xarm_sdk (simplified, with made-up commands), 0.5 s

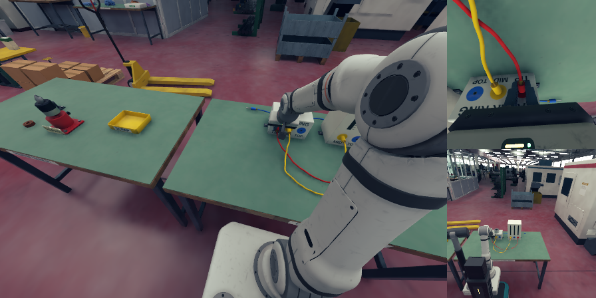R 574 60 842, 47 1 -88, -2 100 -1, 14. Base. Camera -1 170 1308, 63 17 -76, 26 -97 0
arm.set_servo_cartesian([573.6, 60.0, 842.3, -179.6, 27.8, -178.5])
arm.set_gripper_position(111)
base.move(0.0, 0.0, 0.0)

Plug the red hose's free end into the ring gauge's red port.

arm.set_servo_cartesian([572.7, 59.8, 843.1, -179.6, 27.8, -178.5])
arm.set_gripper_position(250)
